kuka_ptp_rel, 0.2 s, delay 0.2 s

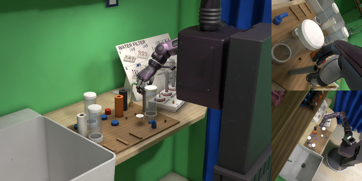R joints 81 67 -106 87 127 -43 -88, 483 -288 115, 21 -3 -98, 15 99 0, 30, tips 13 18 105, 20 60 105, 5 61 105, -8 34 55, -18 33 49. Torso joints 720. Base. Camera -425 1012 733, 55 -75 -36, -81 -59 0

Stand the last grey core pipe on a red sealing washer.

GRIP(21.2)
SET_thumb({thumb_x 0.1, thumb_y 4.9, thumb_z 0.0})
SET_index({index_x 0.1, index_y -3.8, index_z 0.0})
SET_middle({middle_x 0.0, middle_y -5.4, middle_z -0.5})
